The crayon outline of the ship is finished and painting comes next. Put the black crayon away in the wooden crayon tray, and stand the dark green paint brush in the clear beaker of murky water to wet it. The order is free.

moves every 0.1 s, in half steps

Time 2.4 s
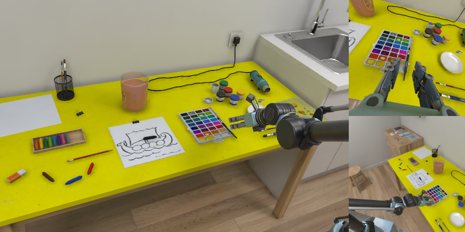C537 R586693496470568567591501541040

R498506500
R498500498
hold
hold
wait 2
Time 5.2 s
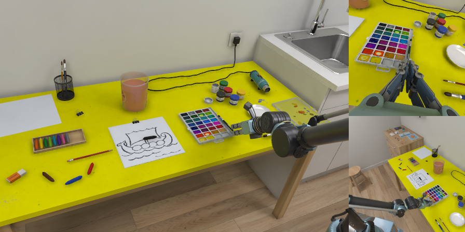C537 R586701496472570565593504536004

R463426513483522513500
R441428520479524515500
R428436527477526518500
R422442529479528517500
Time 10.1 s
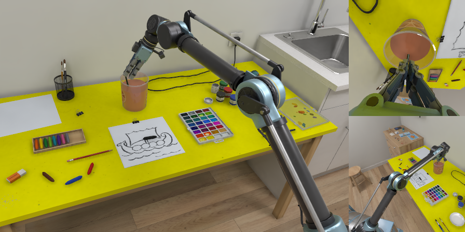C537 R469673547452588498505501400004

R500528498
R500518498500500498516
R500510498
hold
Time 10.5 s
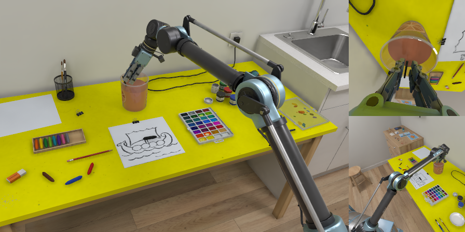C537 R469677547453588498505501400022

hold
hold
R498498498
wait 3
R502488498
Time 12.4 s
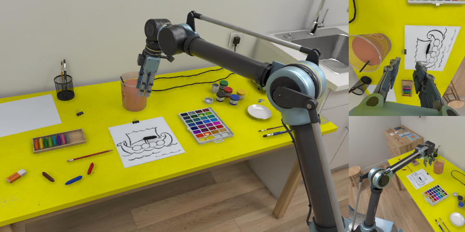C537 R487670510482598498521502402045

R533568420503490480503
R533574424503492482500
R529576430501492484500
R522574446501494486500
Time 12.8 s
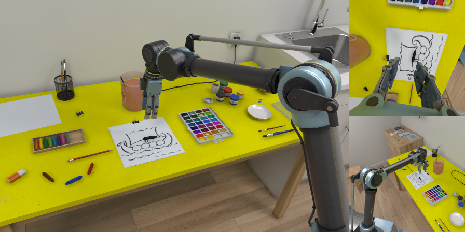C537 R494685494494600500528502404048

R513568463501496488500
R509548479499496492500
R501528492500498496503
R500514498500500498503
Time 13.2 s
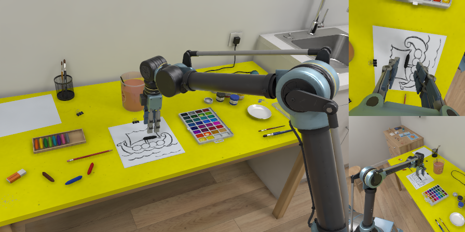C537 R496696490499600501530501405050

hold
hold
hold
R498500498
hold
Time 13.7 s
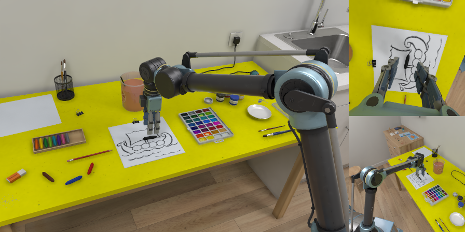C537 R496697490500600501530501405051

hold
R500498498
hold
R500502498500500500493
R498508498
R496520496500500500483
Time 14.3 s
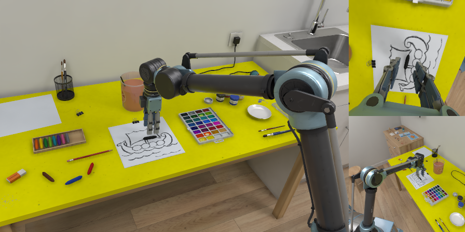C537 R496698489500600501530501405044

R494534496
R496542496498500500489
R496542496
R498534496
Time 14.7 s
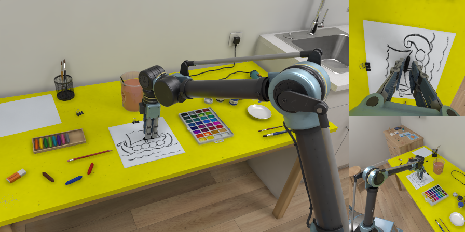C537 R495707489500600500530500405022

R498524498
R500512498
hold
R498500498
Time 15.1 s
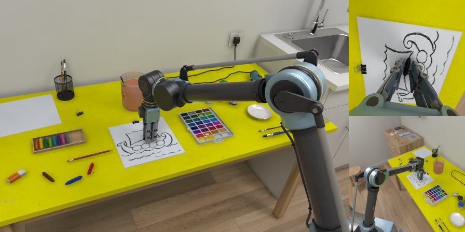C537 R495710489500600500530500405022

hold
hold
R500498498
R500496498500500500487
hold
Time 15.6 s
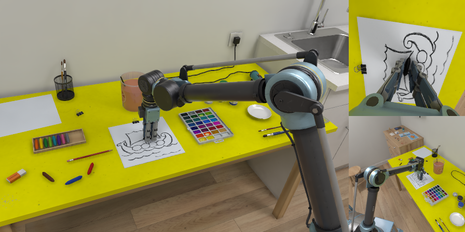C537 R495710489500600500530500405012

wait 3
R500498498500500500497
R498498498500500500505
hold
hold
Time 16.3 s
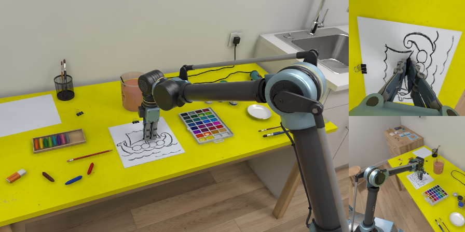C537 R495710489500600500530500405011

R500488498500498500500
R500474498500494500500
R494456498502484500500
R484444497502476500500
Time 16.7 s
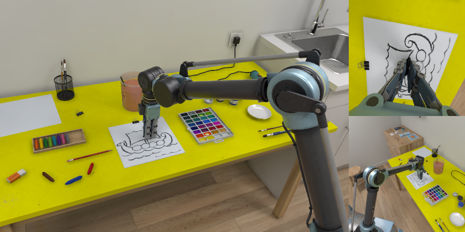C537 R495705489500600500535500406011

R466452496502470500500
R450468495502466500500
R438484496502462500500
R435490494502462502500
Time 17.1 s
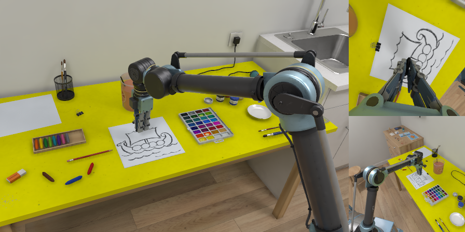C537 R485697488500600501557501418011

R435492494502462502500
R433492495500462502500
R433492495500462500500
R435492494502462500500
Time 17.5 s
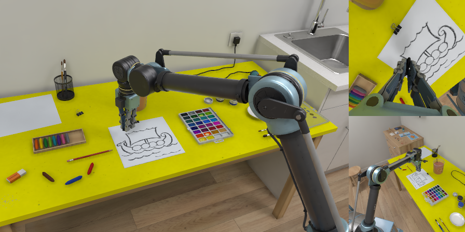C537 R471696488500600501578501437011

R435492492502462502500
R435492494502462502500
R436492496502462502500
R433492495502462502500
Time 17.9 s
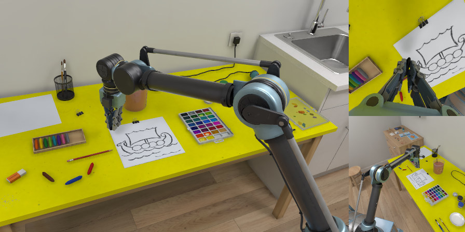C537 R457694487499600502592502462011

R435492494502462502500
R435492494502462502500
R435492494502462502500
R435494494500462500500
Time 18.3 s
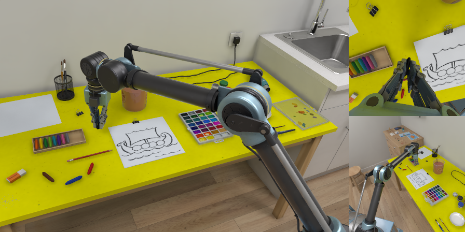C537 R444693486498600503599503489011

R435494494500462500500
R433494495502462502500
R435494494502462502500
R439498494502464502500
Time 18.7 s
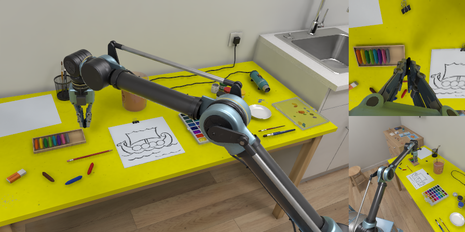C537 R430692485497600503598502517011

R450506495502468502500
R462512495502472502500
R476516498500480502500
R488516499500488500500
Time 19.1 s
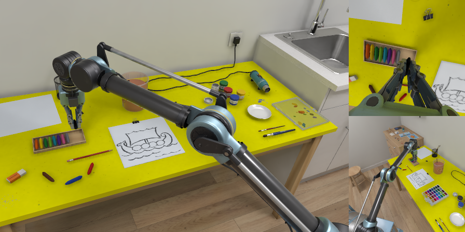C537 R421694484496600503593503537011

R496510498
R500504498500498500500
R500500498
hold
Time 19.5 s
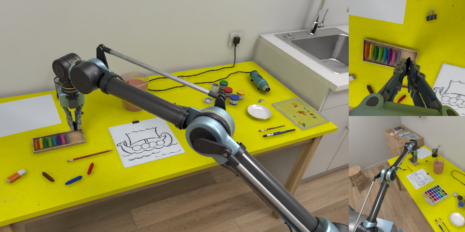C537 R421696485496600503592503540011

hold
hold
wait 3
R502500500
hold
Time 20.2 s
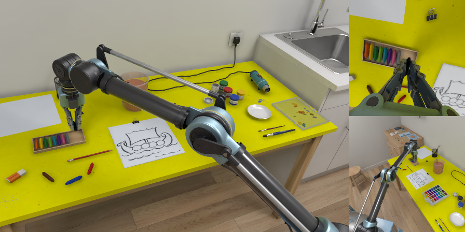C537 R421696485496600503592503540011

hold
hold
R498506498
R498514498
R498528500
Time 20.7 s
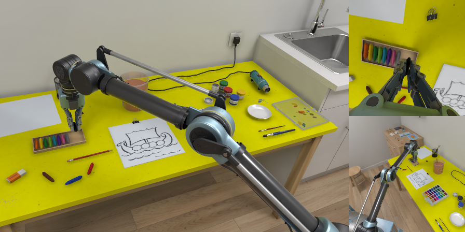C537 R421697485496600503592503540011

R498540500
R498544500
R500538500
R500528500500502500500
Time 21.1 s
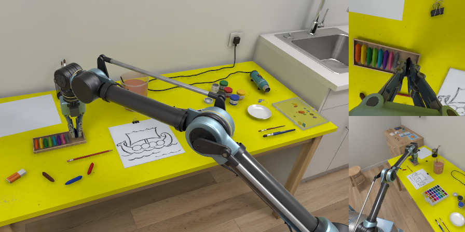C537 R421706485496600503592503540011

R500520500500502500510
R500510498500500500507
hold
hold
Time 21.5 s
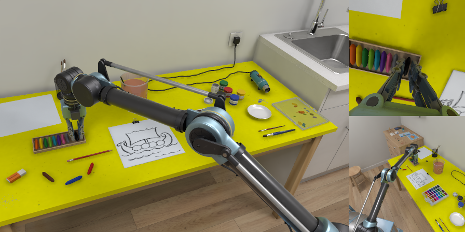C537 R421709485495600502592503539018

R498500498
hold
hold
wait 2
R500486498
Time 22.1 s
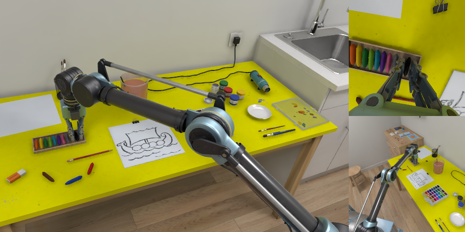C537 R421709485495600502592503539018

R500472498502500500507
R502448498
R506428496500500500540
R513410491
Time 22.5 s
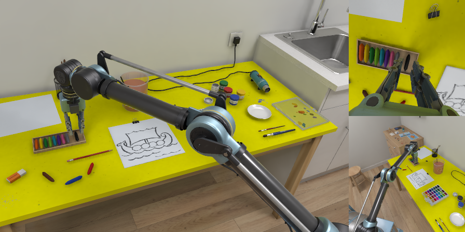C537 R421699485496600503592503539036

R521400485500500500540
R525404482500500500531
R521420485500500500524
R515444489
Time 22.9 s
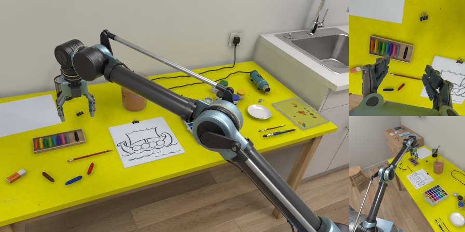C537 R426680482496600503592503539100

R509466491
R504484496
hold
hold
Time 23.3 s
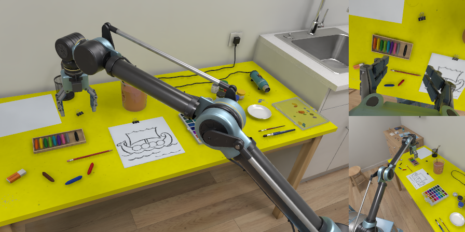C537 R427675481496600503592503539099

hold
hold
hold
R500498498
